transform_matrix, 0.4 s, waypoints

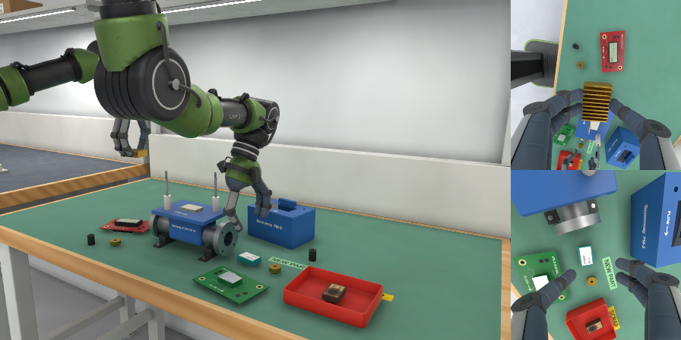R 470 -235 112, 22 -4 -97, 93 -30 22, 56, tips 0 -37 145, 12 36 146, -12 36 147. L 475 104 247, 0 0 -100, 100 5 0, 33, tips 0 26 145, 12 -24 146, -12 -24 146. Base. Camera -292 -606 404, 89 42 -21, 42 -91 0
right matrix: 0.306 0.926 0.223 0.470 0.952 -0.305 -0.042 -0.235 0.029 0.225 -0.974 0.112; gripper: 0.056; thumb: 0.000 -0.037 0.145; index: 0.012 0.036 0.146; middle: -0.012 0.036 0.147
left matrix: -0.051 0.999 0.000 0.475 0.999 0.051 0.000 0.104 0.000 0.000 -1.000 0.247; gripper: 0.033; thumb: 0.000 0.026 0.145; index: 0.012 -0.024 0.146; middle: -0.012 -0.024 0.146
base: 0.000 0.000 0.000

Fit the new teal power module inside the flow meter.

right matrix: 0.307 0.952 0.001 0.470 0.952 -0.307 -0.002 -0.236 -0.002 0.002 -1.000 0.064
left matrix: -0.050 0.999 0.001 0.474 0.999 0.050 -0.001 0.103 -0.001 0.001 -1.000 0.247; gripper: 0.018; thumb: 0.000 0.012 0.141; index: 0.012 -0.013 0.143; middle: -0.012 -0.013 0.143
